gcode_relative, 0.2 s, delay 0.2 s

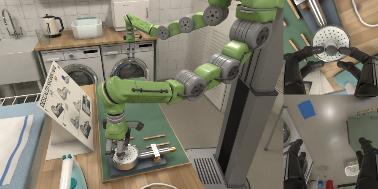R 580 -562 86, 0 0 -100, 0 100 0, 126, tips 18 -74 147, 18 74 147, -18 74 147, -18 -74 147. L 603 460 87, 0 0 -100, 22 98 0, 30, tips 18 23 130, 18 -23 130, -18 -22 130, -18 22 130. Base. Camera 524 994 653, -1 -85 -53, -100 3 -2

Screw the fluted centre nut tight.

T2 G91 G1 X-3.9 Y7.0 Z0.2 A0.0 B-0.1 C25.4 S29.5
